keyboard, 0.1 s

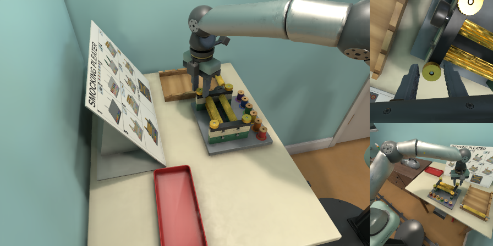R 44 514 661, 0 100 0, 68 0 -73, 35. Camera 612, -1 71 71, 100 1 0

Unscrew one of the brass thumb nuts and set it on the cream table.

> s1 q8 x35
